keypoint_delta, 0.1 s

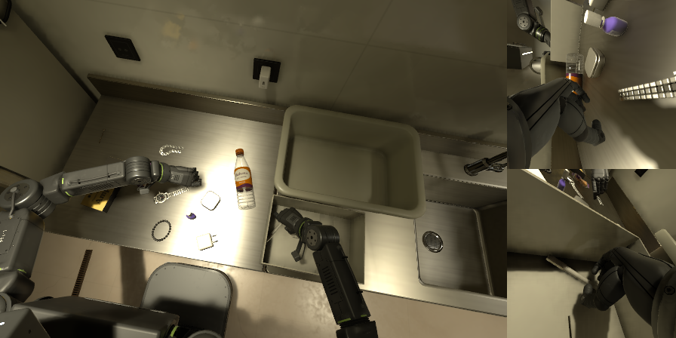R 139 837 140, -1 100 -1, -65 0 76, 11, tips 14 23 90, 14 56 91, 5 36 62, -9 34 54, -19 34 49. L -184 830 310, 23 82 52, -92 0 40, 22, tips 13 -15 91, 13 -64 91, 5 -37 63, -8 -34 56, -18 -33 50. Base. Camera 1666, 4 92 38, 100 -5 0

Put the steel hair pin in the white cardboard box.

R496436501500500500500500500t500500500i501501500m500500500r500499501l501500501 L500500500496500501504500498t500501500i500500500m500500499l500500500 B500500500
